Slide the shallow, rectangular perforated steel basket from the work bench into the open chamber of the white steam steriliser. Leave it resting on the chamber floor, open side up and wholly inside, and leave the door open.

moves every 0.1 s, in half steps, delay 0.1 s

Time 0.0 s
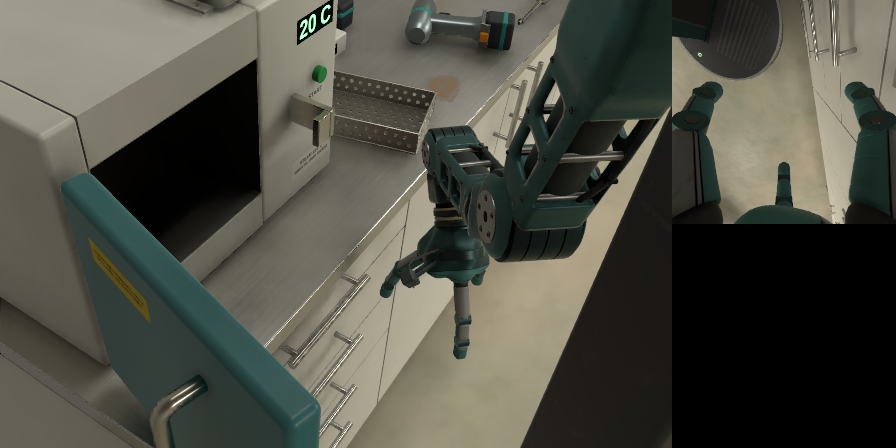C543 R548699421500600500480500598148t500416653i573542653m427542653e552615378

hold
R508498505504494502500t500506500i495497500m505497500
R519494512510484503500t500512500i490494500m510494500
R526490520514474505500t500511500i490494500m510494500
R528484526519470506500t500509500i491495500m509495500
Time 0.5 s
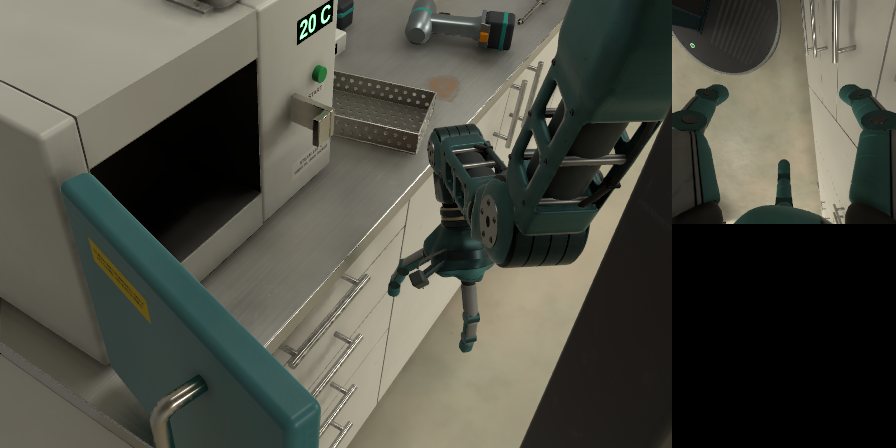C543 R551698423498600505472495596134t500425653i565538653m435538653e553615376

R527478530519468508500t500506500i491495500m509495500
R523476532519468506500t500505500i491495500m509495500
R519474534519468506500t500505500i491495500m509495500
R515472537519468506500t500507500i491495500m509495500
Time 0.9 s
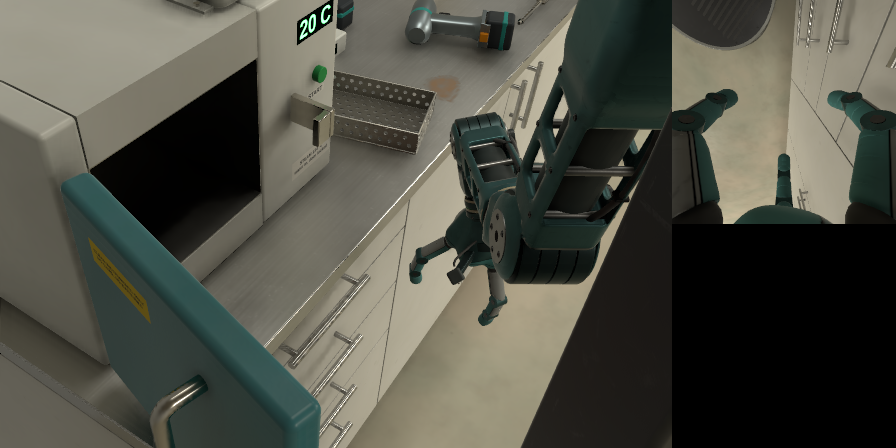C543 R556694429490598517451480585112t500433653i555532653m445532653e554616372

R513468539521468506500t500508500i491495500m509495500
R511468537519468506500t500508500i490494500m510494500
R511468537518466504500t500508500i490494500m510494500
R512466539518466504500t500508500i490494500m510494500
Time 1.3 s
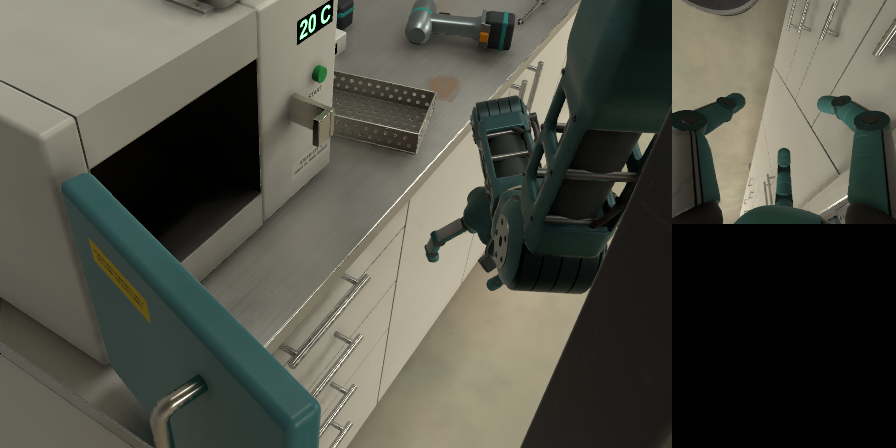C543 R558688437481595526436468570093t500441653i545526653m455526653e555616369

R510464539518468504500t500508500i491495500m509495500
R510464539518468504500t500508500i495497500m505497500
R508464539518466504500t500511500i496498500m504498500
R508464539518466504500t500501499i498499499m502499499
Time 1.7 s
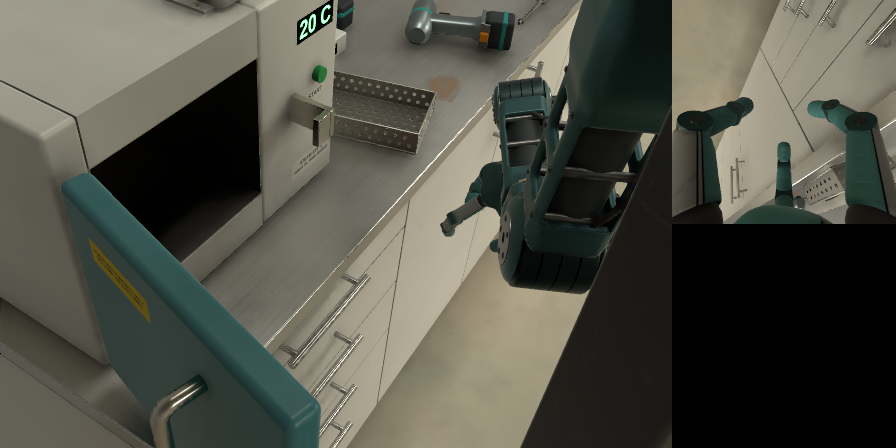C543 R561679446469589533421457544069t500452653i535520653m465520653e556616370

R506466540518468504500t500513497i482490494m518490494
R504466542518468502500t500503500i499500500m501500500
R502466542518466502500t500504501
R500468542518466502500t500500501
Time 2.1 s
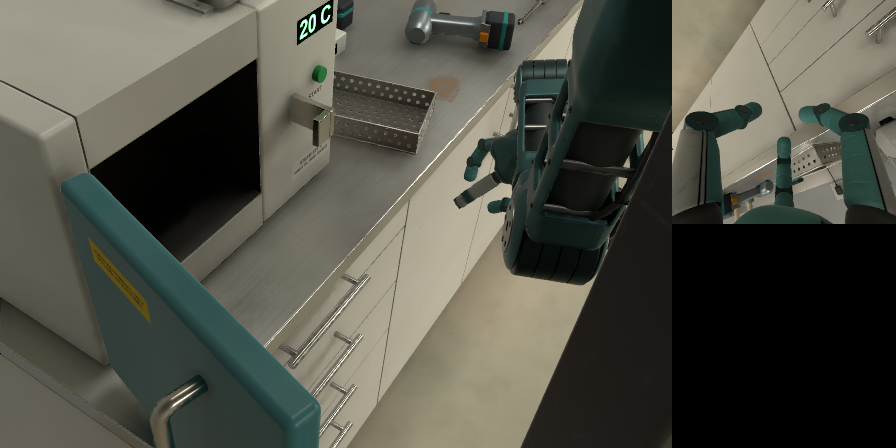C543 R561671455459584535415451517051t500461652i527515651m473515651e557616373

R500468542518466500500
R498470542518466500500
R498470544518468500500
R496470543518468500500
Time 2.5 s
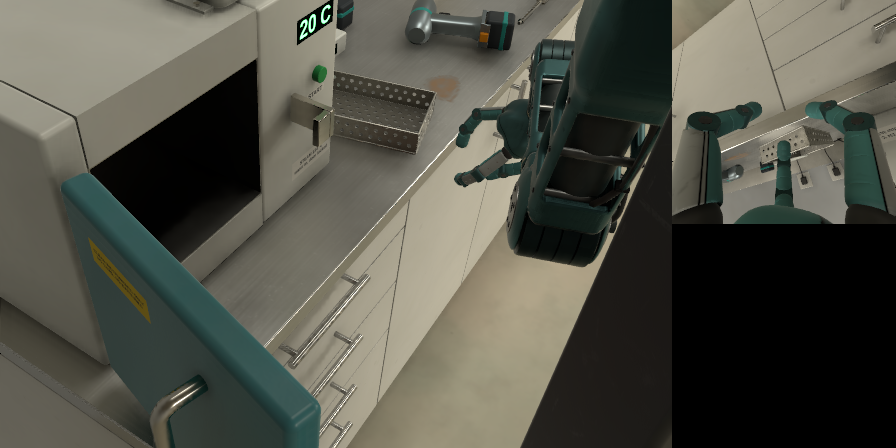C543 R561665464449579534414450489059t500462652i533519653m467519653e559615378

R494470543518466500500
R494470545518466500500
R494470545518466500500
R494468543518468498500
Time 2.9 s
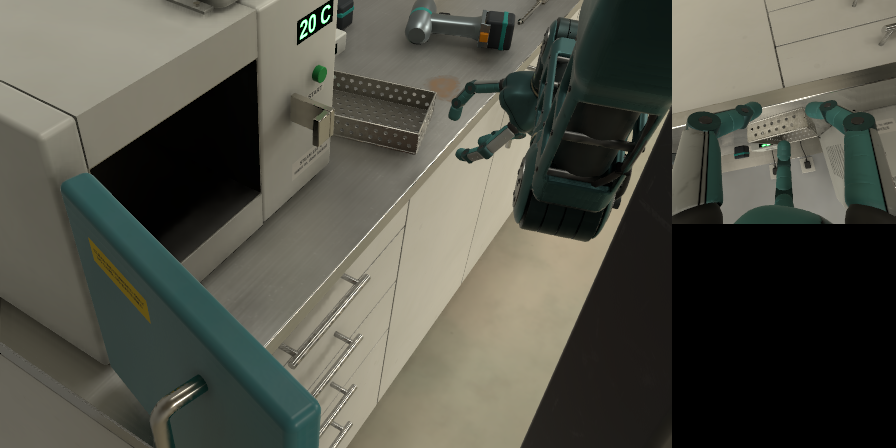C543 R560658474441575530421453461059t500462652i533519653m467519653e562613385

R494468541518468498500
R494470541518468498500
R493474537518472498500
R495476531516476499500
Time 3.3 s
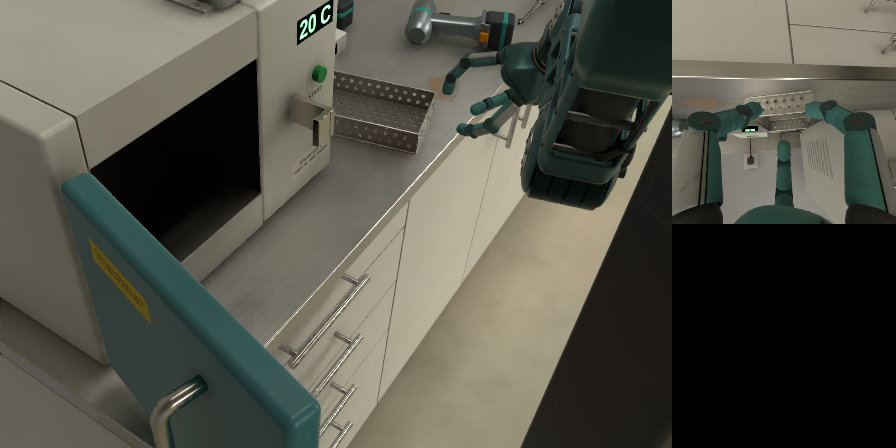C543 R558652481436572525431459440059t500462652i533519653m467519653e565609393

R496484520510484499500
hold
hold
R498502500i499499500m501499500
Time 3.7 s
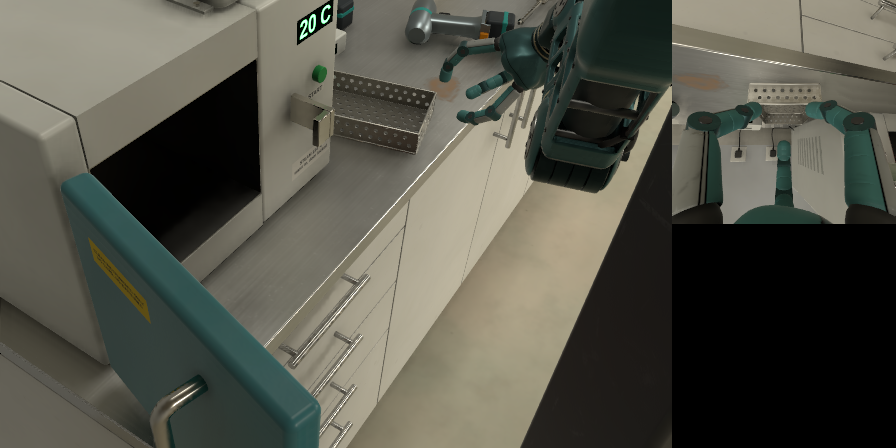C543 R557649486433571523439465429059t500462652i533519653m467519653e566607397

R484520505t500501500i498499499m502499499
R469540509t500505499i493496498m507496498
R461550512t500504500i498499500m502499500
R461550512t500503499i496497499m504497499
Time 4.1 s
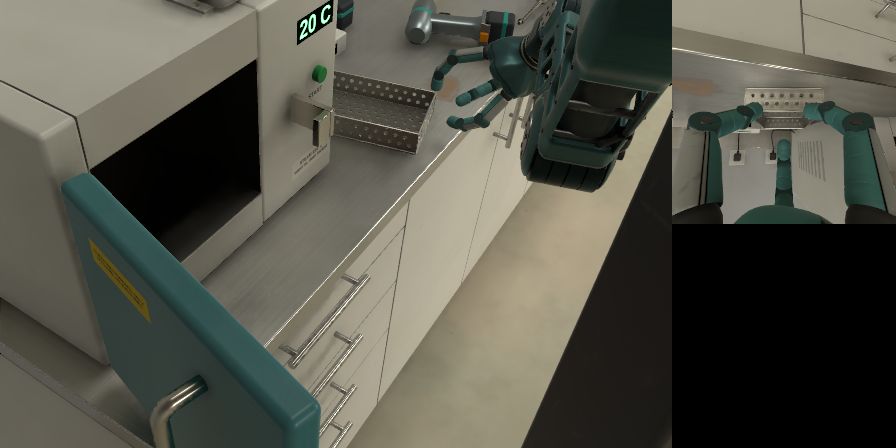C543 R553654487433571523439465429052t500464652i529517652m471517652e565607397

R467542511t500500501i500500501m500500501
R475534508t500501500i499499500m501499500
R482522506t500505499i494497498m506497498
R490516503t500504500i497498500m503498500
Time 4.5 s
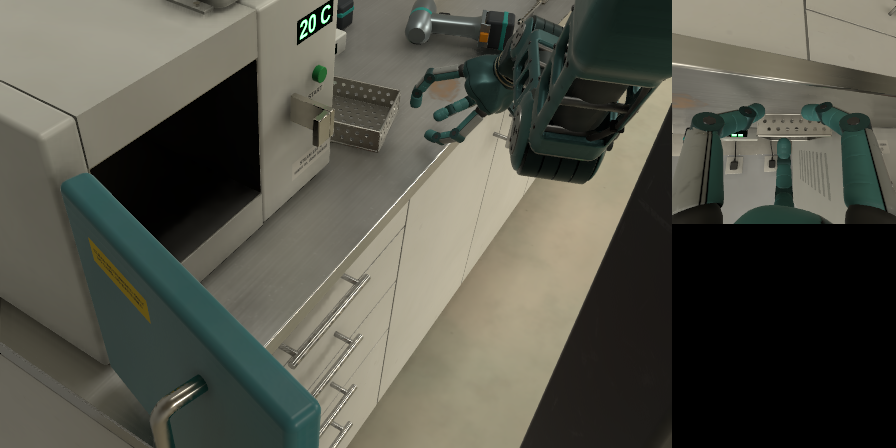C543 R546663489433571523439465429049t500466652i528516652m472516652e563606399

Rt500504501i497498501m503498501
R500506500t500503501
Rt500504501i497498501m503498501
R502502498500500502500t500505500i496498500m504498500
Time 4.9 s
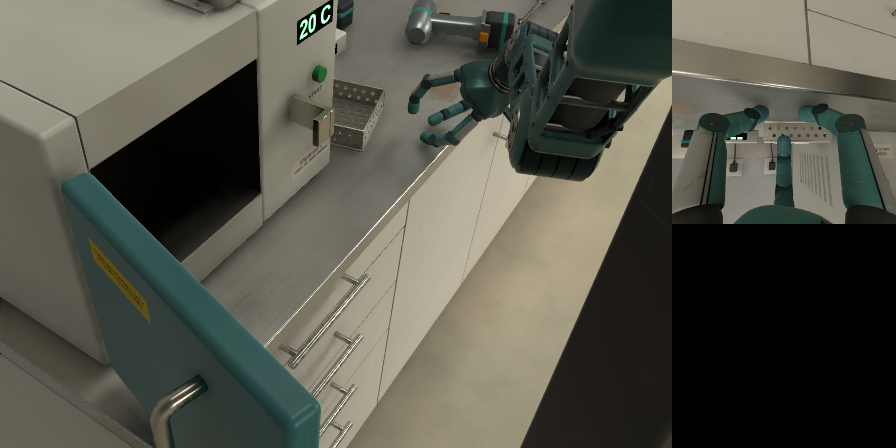C543 R546665490433571523438465429040t500471653i524514652m476514652e562606400

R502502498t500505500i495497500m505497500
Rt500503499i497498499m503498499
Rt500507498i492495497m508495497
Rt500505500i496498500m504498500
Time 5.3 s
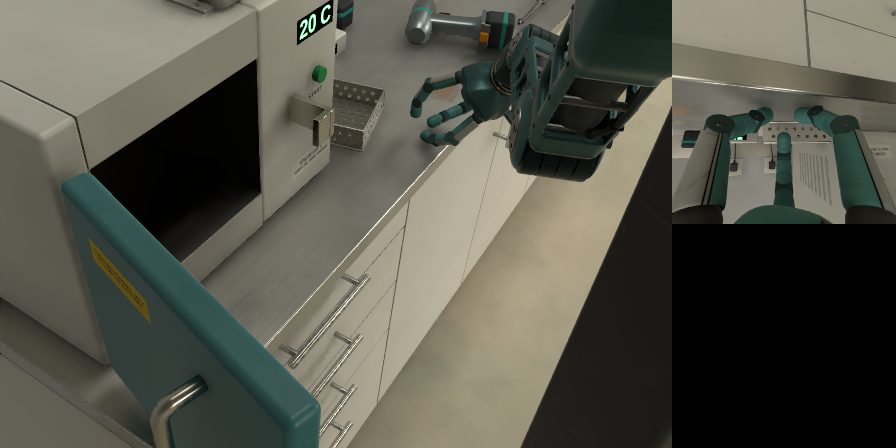C543 R546665489433570523439464429029t500477652i520511652m480511652e562606400

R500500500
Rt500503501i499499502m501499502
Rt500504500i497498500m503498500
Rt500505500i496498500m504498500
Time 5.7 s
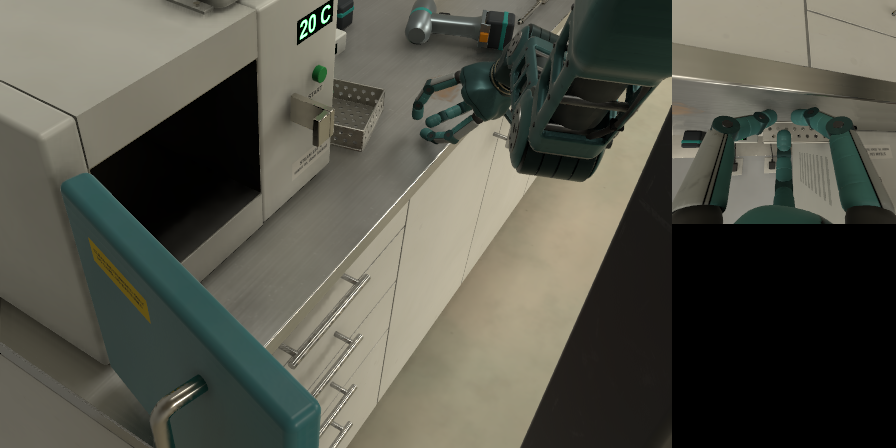C543 R546665489433570523439464429020t500482652i516509653m484509653e562606400

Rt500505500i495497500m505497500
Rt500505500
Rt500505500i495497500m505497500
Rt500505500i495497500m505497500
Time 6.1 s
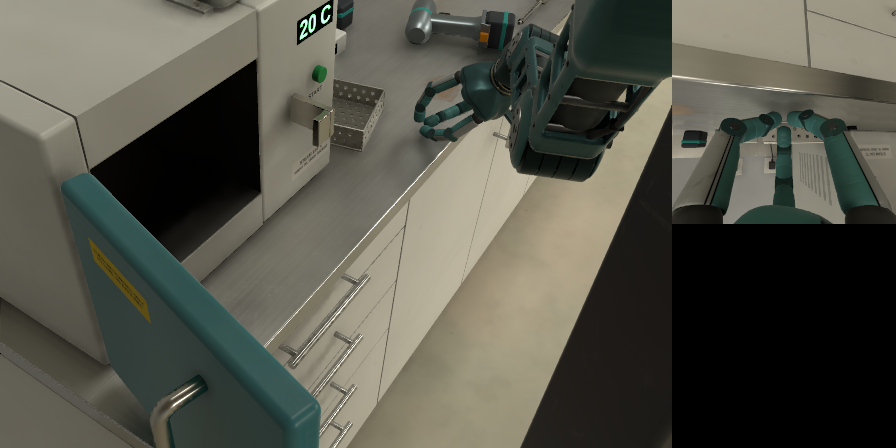C543 R546665489433570523439464429009t500488652i511507653m489507653e562606400

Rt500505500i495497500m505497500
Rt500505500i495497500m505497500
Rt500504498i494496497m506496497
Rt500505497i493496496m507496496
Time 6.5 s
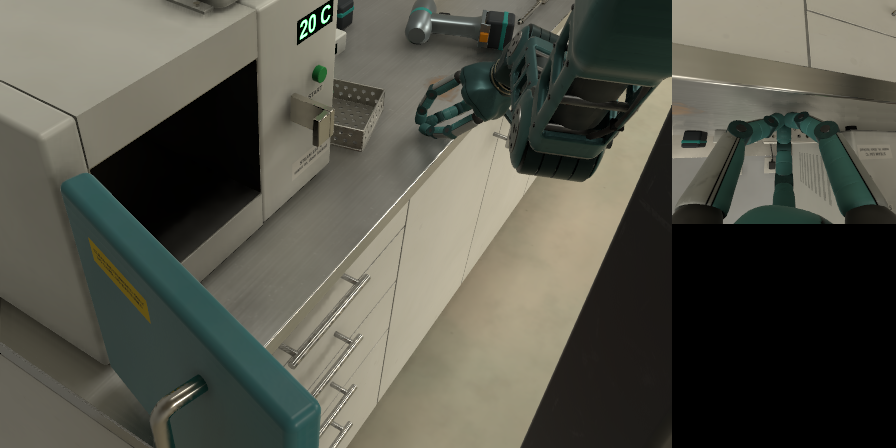C543 R546665489433570523439464429000t500492653i508504654m492504654e562606400

Rt500506497i493496496m507496496
hold
Rt500505498
R496494500t500498499i501500498m499500498
R490486501t500484500i513508499m487508499
R486484499t500475499i522513499m478513499
R484484499t500477500i521512500m479512500
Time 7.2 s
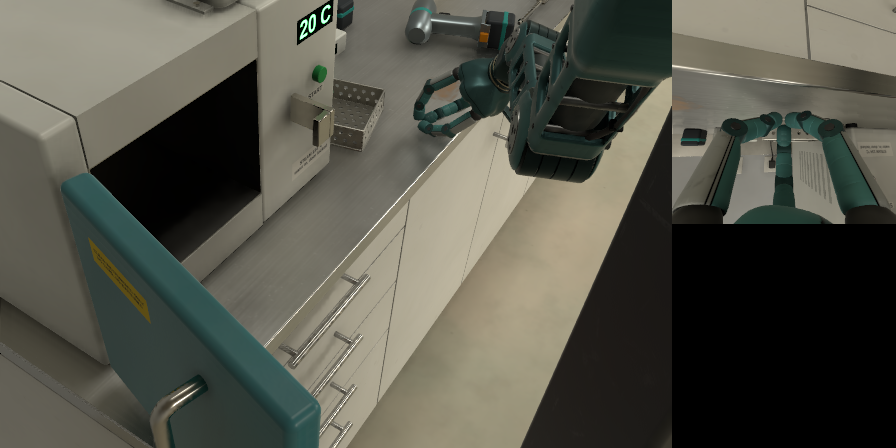C543 R545663489433570523439464429013t500484653i512507652m488507652e562606399

R484486499
R486486499
R486488499
R484488501
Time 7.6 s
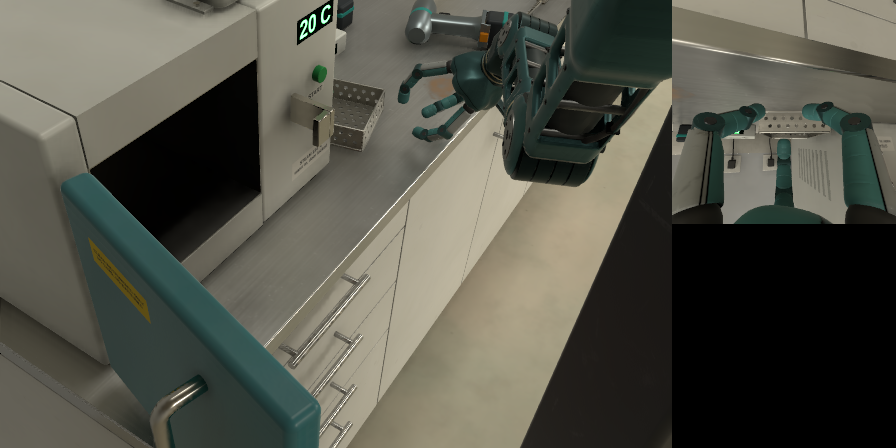C543 R542661489433570523439464429051t500466653i529517652m471517652e561607398

R482490500
R482492500
R484496499
R484496499
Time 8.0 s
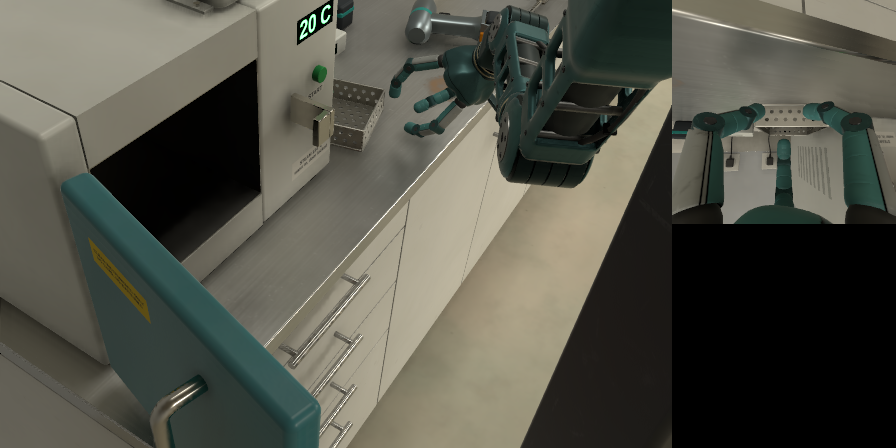C543 R538658489433570523439464429052t500466653i530517652m470517652e559607398

R482498500
R482500500500500498500
R480502500
R480502500
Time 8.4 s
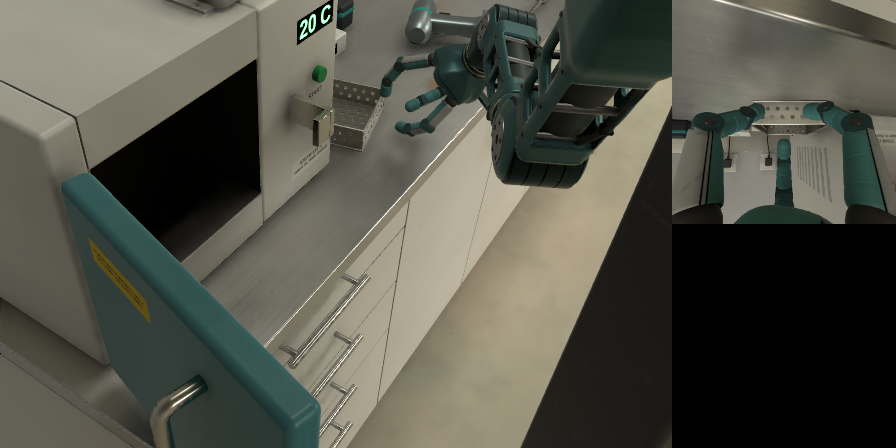C543 R535658489433571523439465429052t500466653i530517652m470517652e558607398

R480504500
R480504500
R480506500
R480508500t500502500i498499500m502499500
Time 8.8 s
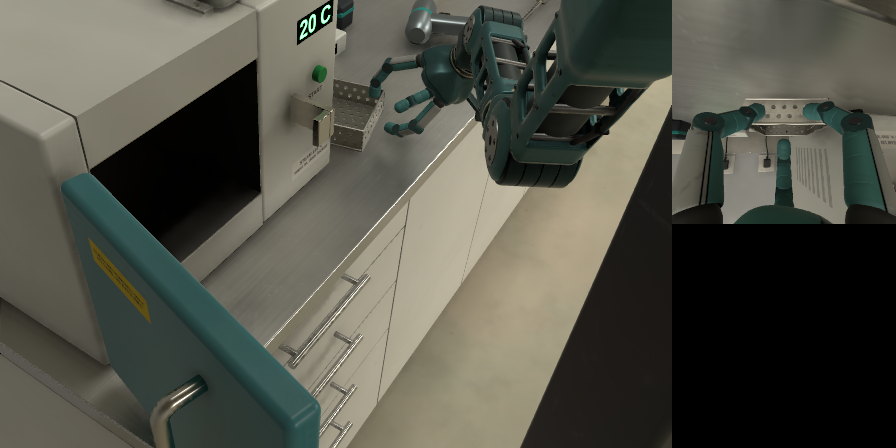C543 R530659489433571523438465429052t500466653i530517652m470517652e556607398

R478516504t500504499i496498499m504498499
R478524506t500502500i499499500m501499500
R482524506t500502500i499499500m501499500
R488516505t500505499i494497499m506497499
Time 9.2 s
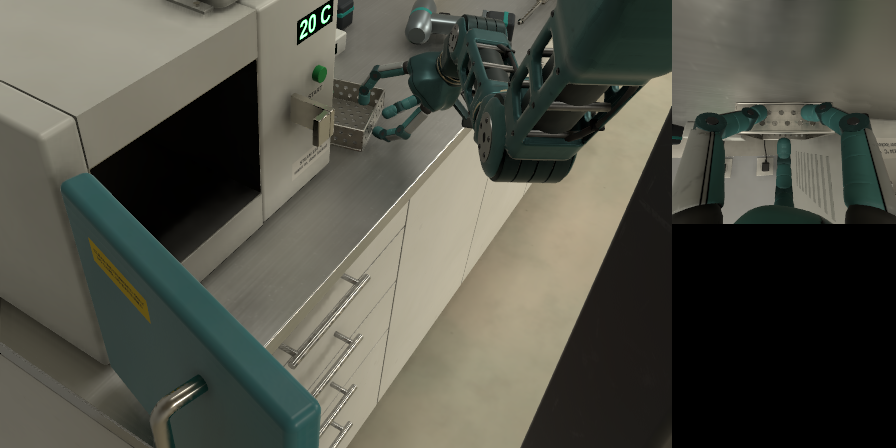C543 R525663490433571523439465429047t500468652i528516652m472516652e554607399

R496508502t500504500i497498500m503498500
R500504500t500504500i497498500m503498500
R502502500t500503501i497498501m502499501
R502502500t500504501m503498501
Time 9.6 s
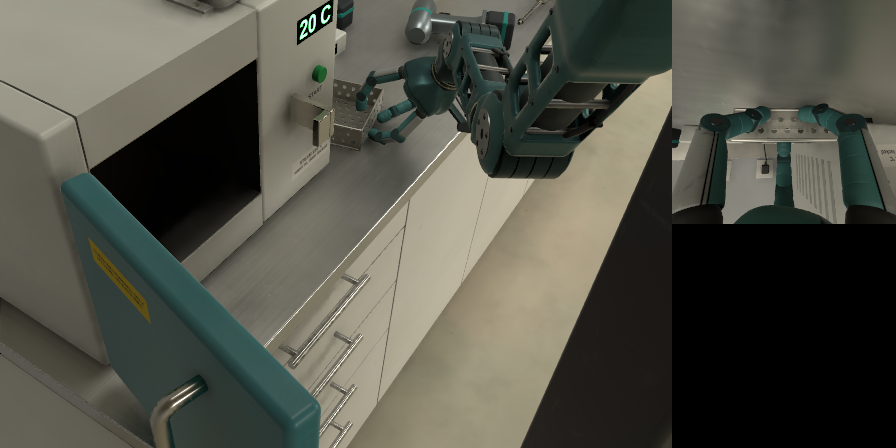C543 R524665490433571523438465429039t500473652i525514652m476514652e554606400

R502502500t500505500i496498500m503498500
R502502500i496497500m504497500
Rt500504498i495497498m505497498
Rt500508497i490494496m510494496
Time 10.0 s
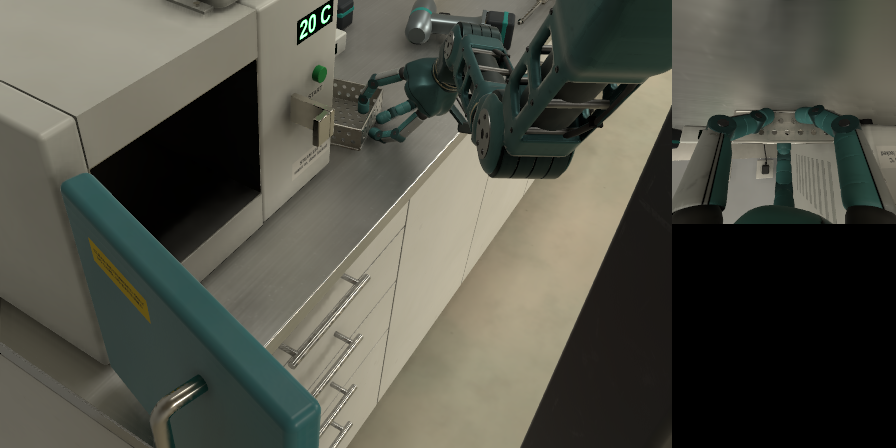C543 R525665490433571523438465429029t500478652i520512652m480512652e554606400

Rt500508497i490494496m510494496
Rt500510496i488493494m512493494
Rt500507497i489494495m512493494
Rt500506498i490494495m514492493
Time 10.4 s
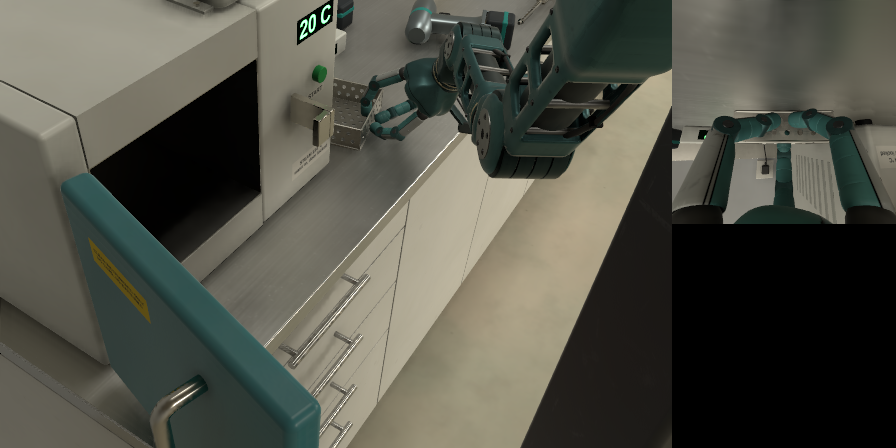C543 R525665490433571523438465429012t500488648i512507649m484509651e554606400

hold
Rt500503500i493496497
Rt500503499m515492492
hold
hold
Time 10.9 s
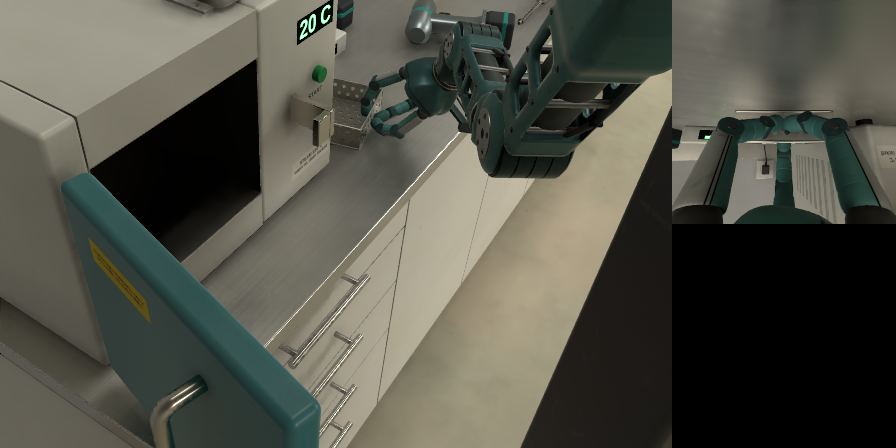C543 R525665490434571523438465430007t500491648i507504647m484509651e554606400

R504474498500500502500t500505498i492496496m518490490
R512446495502500504500t500505497i492495495
R533426489503500508500t500507497i491495495m520489489
R554424475503502508500m520488488
R577436465503502508500
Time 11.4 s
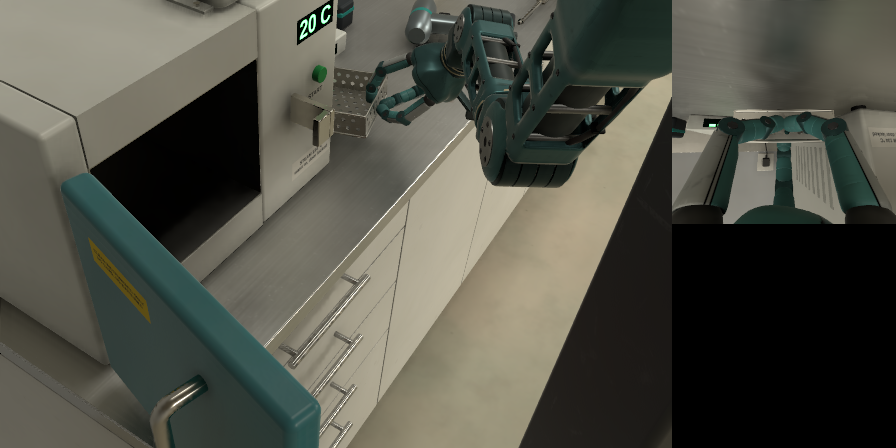C543 R527658490433570523439465429006t500492648i506504646m484509652e555608397

R591454458503502506500
R596468453500502504500
R594476448
R589484440
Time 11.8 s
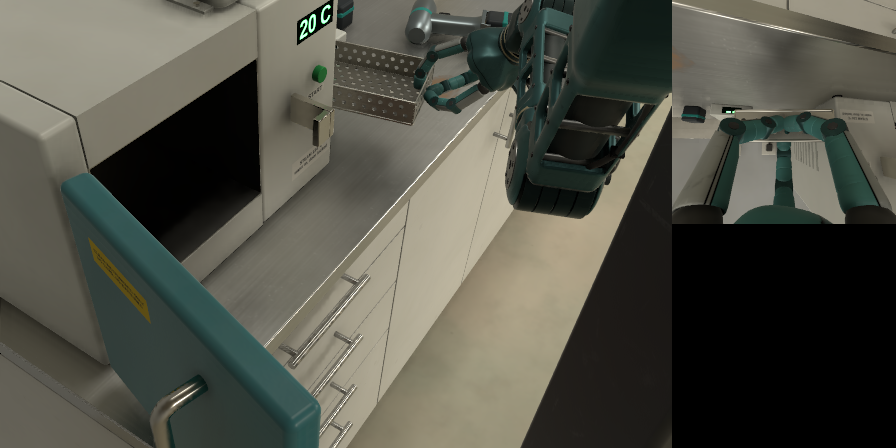C543 R543646482431568526438464430005t500493648i506504647m484509652e561611390

R584490430
R567496416500496502500
R546498406500490502500
R515502398500484502500
